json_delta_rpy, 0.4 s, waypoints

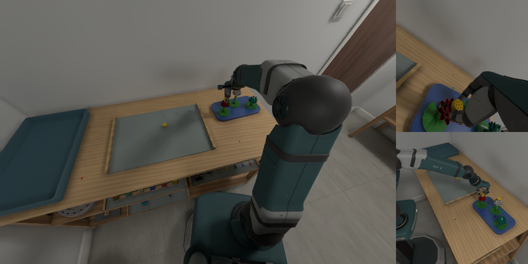R 640 81 128, 0 0 -100, 99 11 0, 14, tips 16 27 125, 15 66 125, 7 45 70. Camera 14 181 615, 60 6 -80, 10 -99 0

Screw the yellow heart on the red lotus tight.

{"arm": {"position": {"x": 0.1, "y": -0.3, "z": 0.2}, "rotation": {"roll": 0.2, "pitch": 0.0, "yaw": 0.1}, "grip": 0.04, "thumb": {"thumb_x": -17.4, "thumb_y": 7.6, "thumb_z": -0.8}, "index": {"index_x": 15.0, "index_y": -6.8, "index_z": -0.8}, "middle": {"middle_x": 0.0, "middle_y": -0.1, "middle_z": -0.8}}}
